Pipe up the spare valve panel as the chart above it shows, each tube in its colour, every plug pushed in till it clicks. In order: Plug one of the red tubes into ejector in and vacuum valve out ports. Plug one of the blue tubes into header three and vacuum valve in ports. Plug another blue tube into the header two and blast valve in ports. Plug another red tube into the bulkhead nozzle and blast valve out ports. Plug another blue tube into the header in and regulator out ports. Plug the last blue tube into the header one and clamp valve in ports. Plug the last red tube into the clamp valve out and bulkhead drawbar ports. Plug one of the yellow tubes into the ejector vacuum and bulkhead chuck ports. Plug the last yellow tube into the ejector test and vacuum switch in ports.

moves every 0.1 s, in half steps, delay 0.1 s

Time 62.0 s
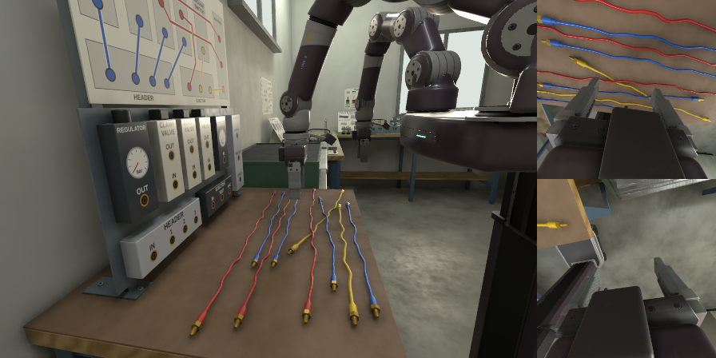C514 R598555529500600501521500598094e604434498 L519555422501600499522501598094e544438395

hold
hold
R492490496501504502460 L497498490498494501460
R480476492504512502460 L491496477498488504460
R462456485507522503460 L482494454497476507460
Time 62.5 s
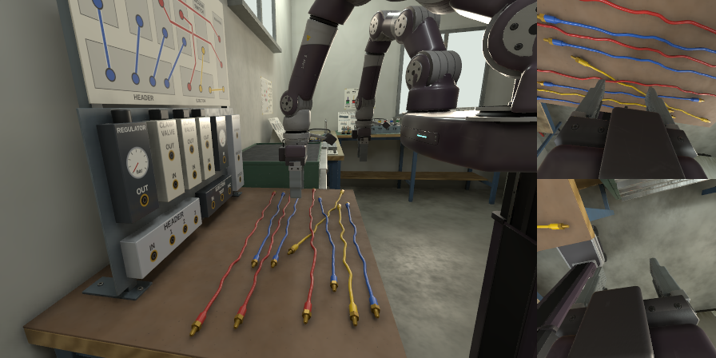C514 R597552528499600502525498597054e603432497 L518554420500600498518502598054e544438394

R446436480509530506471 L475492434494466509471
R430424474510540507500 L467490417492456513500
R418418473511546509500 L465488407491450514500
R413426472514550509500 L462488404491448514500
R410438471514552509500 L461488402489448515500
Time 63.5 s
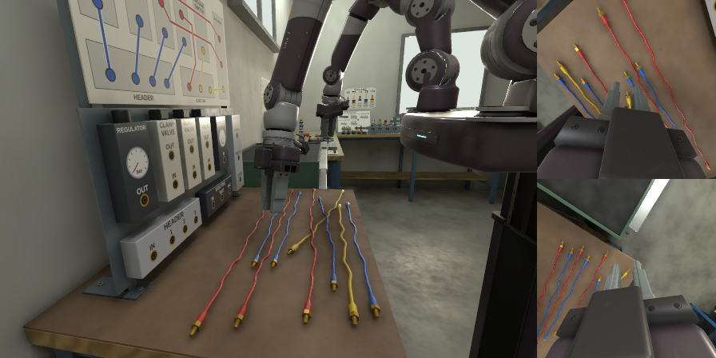C514 R550527514499595530593490536025e585417467 L497549371486596475431509572025e536433373

R406526469517554513500 L464486403489448515500
R407544471517552513500 L464488403489446515500
R410556471515552511500 L464488403489446515500
R418562473513548511500 L468488412489452515500
R432558475511540509500 L475490424492460513500
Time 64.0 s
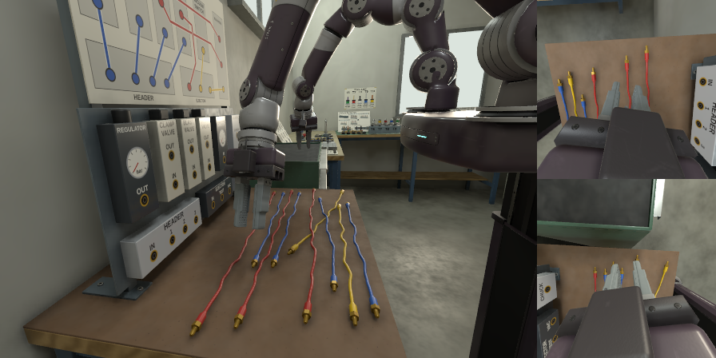C514 R527540506508591540599496490025e566434463 L488547348489591461406503533025e532435362

R453544482509528509500 L483490446494472509500
R472526488506516505500 L491492464495482506500
R489512495502508503500 L498494484
L501498494498498501500
hold
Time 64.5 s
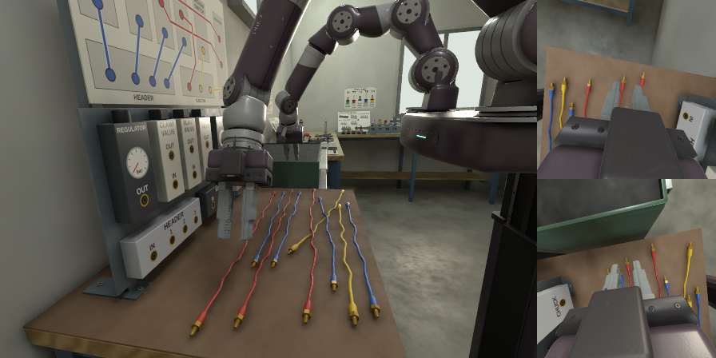C514 R521546504510590543598500478025e559442462 L486546341490590458402500522025e530436358

hold
R502498499
hold
L503498500
R503496498 L503496500
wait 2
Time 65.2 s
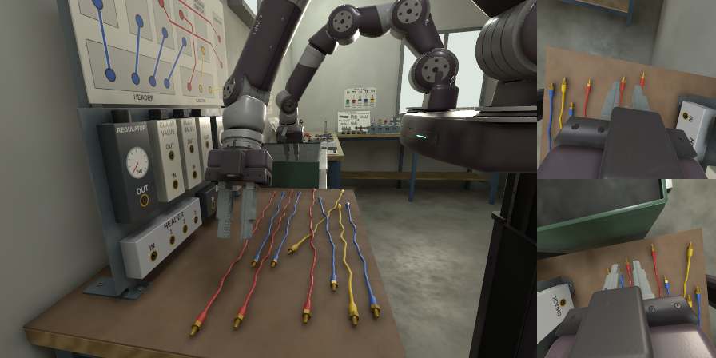C514 R521545504510590543598500478025e559442462 L486546341490590457402500522025e530436358

hold
L502500499
R503508500e498510501 L502508499e497510502
R503522500e498524501 L504522499e497524502
R502538499e497538500 L503538500e494538502
R502544499e496544501 L502546499e492544503
R502538499e497538500 L502538499e496538501
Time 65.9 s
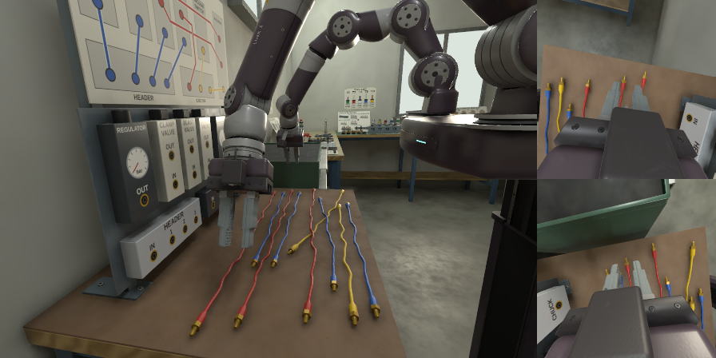C514 R522553504510590542598499478025e558449462 L486553341491590457402500522025e529443359

R502530499e500532500 L502530499e500534500
R502530499e500534500 L503530500e500534500
R503532500e500536500 L502532499e498536501
R503530500e500534500 L502530499e498534501
R502530499e499532498 L502530499e498534501
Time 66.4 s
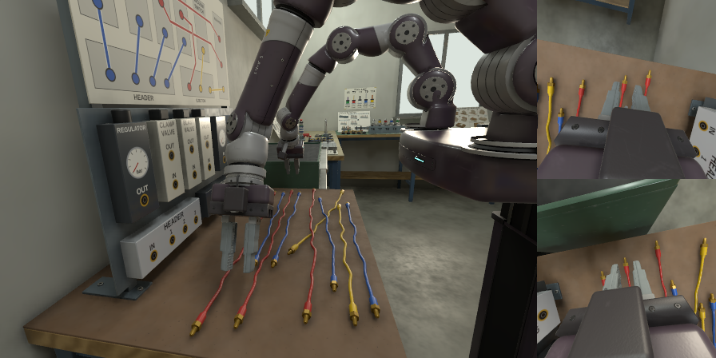C514 R522562504510590543598500478025e558458462 L486562341490590457402500522025e529452359

R502528499e497532500 L502530499e498534501
R502522499e500528500 L502522499e501528502
Re503516498 Le506518501
L503500500
hold
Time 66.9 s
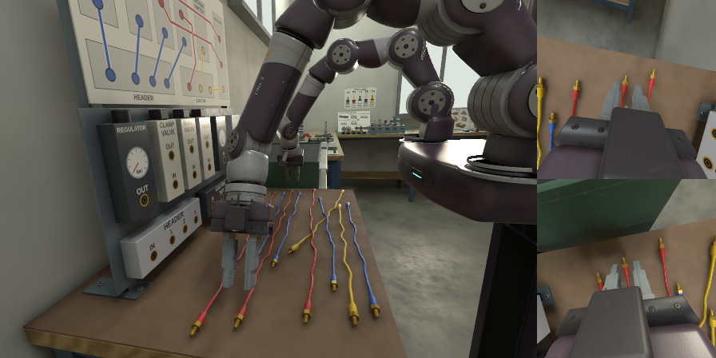C514 R521567504510590543598500478025e559463462 L486567341490590458402500522025e530457358

hold
hold
R500510497500500500497 L502510499
R499520496 L502520499500498500500
R495532494501498502500 L503532500
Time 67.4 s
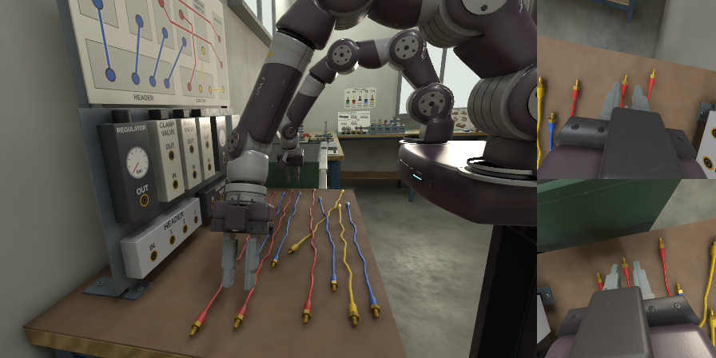C514 R521569503510590542598499478022e558464462 L486569341491590457402500521025e529459359

R493540493 L503540500
R497542492 L503540500
R499534496 L502534499
R500526497 L502526499
R500520497 L504520499
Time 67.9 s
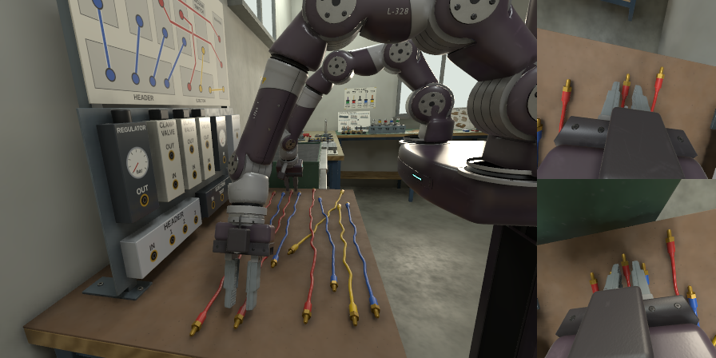C514 R520578502509590543598500479022e555472462 L486578342491590457402500521025e526467359

R502512499 L503512500
R502508499 L500508500
hold
hold
R503506500499500498478 L500504500500500500475
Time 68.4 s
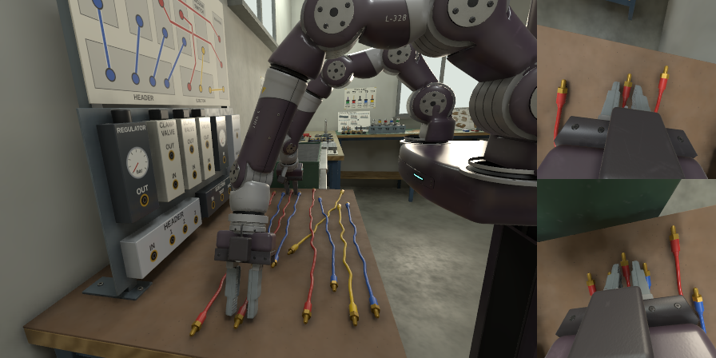C514 R520580502509590543598501479022e554473462 L486580342491590457402500521025e525468360

hold
L499504498
R504506499
R504504499 L499502498
R503500498 L499498498
R502490496 L500488503
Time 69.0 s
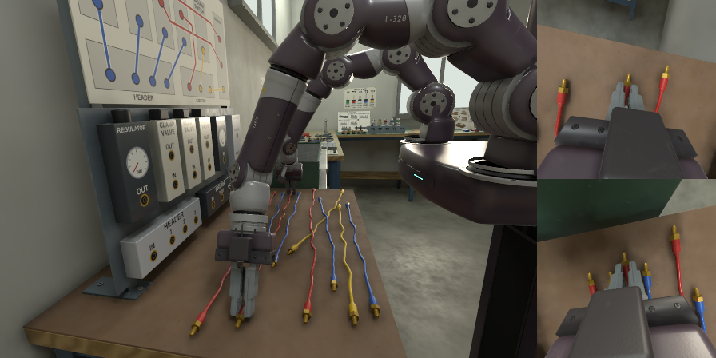C514 R520580502509590543598500479012e554473462 L486580342491590457402500521012e525468360

R499468491500494500500 L499466513500506497500
R493440487500486503500 L500444527501514494500
R488416479498478504500 L497426544503524493500
R480402472497468502500 L493416559505534489500
R472394468495460504500 L490412571507542485500
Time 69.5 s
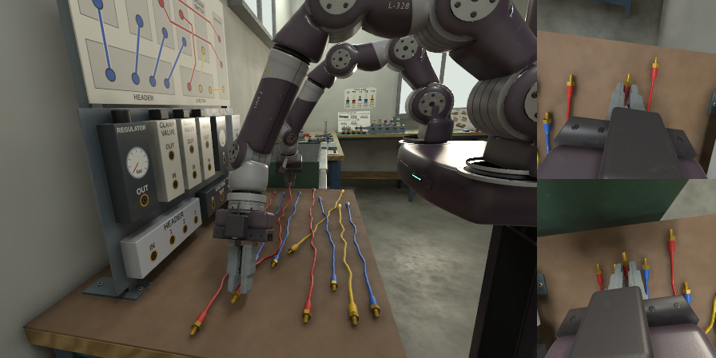C514 R517564498500590543600502495012e560460458 L485566351488591460407504537012e531457363

R465392466495454504500 L487416581507546485500
R471394464495452504500 L486426587509550489500
R467396462494450505500 L487438591513552491500
R466404460494448505500 L480452596516554495500
R461412459495446506500 L475470599517554500500
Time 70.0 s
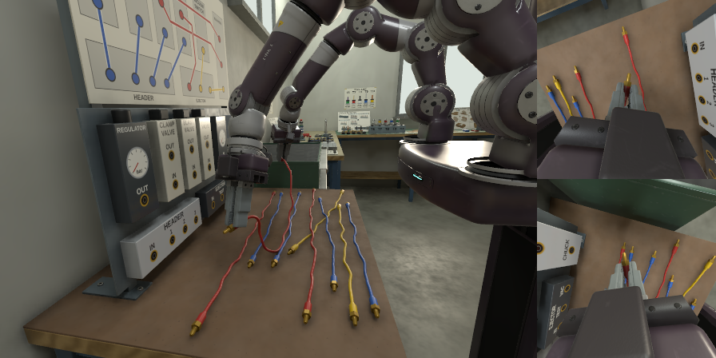C514 R509538489480591536594507534012e572441452 L482548371483595473430508571012e539446368

R458418456493444507500 L478486600517556503500
R463424455493444507500 L482496597518554504500
R464432454493444507500 L484510593519554509500
R466442453495444506500 L484524591519552513500
R465452451495444506500 L484542591517552517500
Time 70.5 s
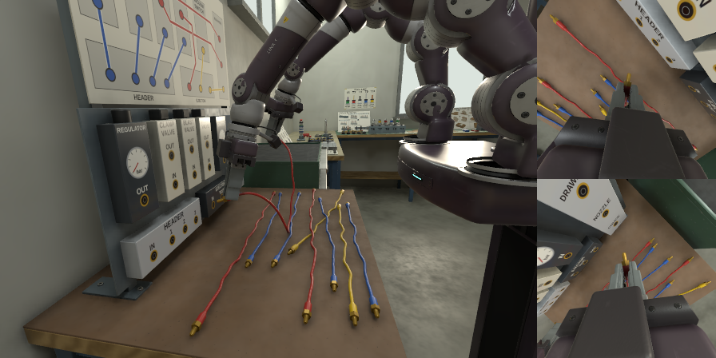C514 R498519478461591517565514574012e579433450 L476547396472596498472494596012e539448374

R466462453492444506500 L483554589516550518500
R468472456492450506500 L484558581514546519500
R473480463495456506500 L488552568514540519500
R483484473496468505500 L492538547511528515500
R492488481498480504500 L497524527505516511500
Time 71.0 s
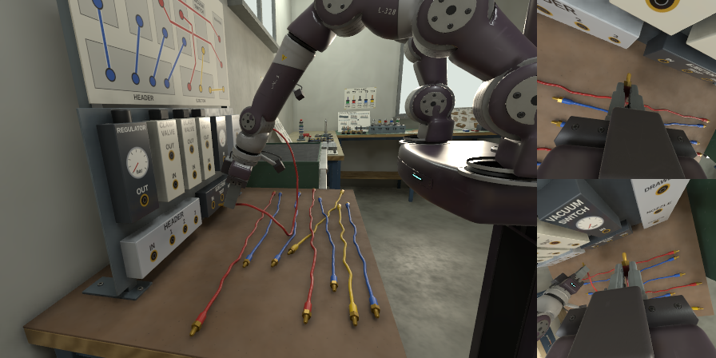C514 R490511468454589495527520594012e578433451 L472561417463590523514481597012e535458380

R497494490498490501500 L501510512504508505500
hold
hold
hold
hold
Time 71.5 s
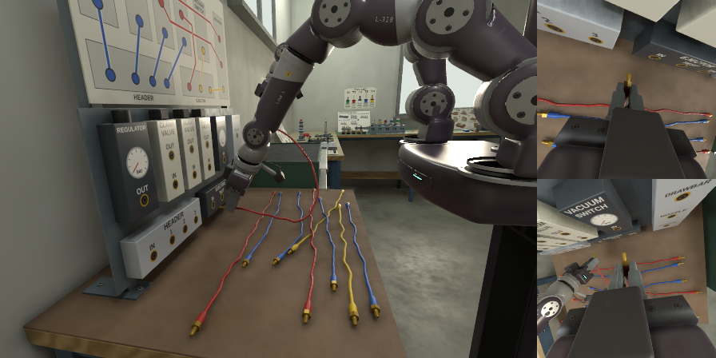C514 R489511466454588491520521596012e577434451 L472563420461588527520479596012e535460380

hold
L502498499
hold
hold
hold
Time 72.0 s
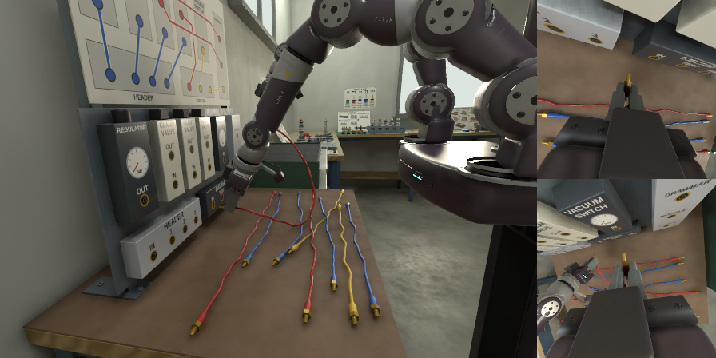C514 R489511466454588491520521596012e577434451 L472563420461588527520479596012e535460380

hold
hold
L496502515
L492506533
L493510545500502500500
L491510546
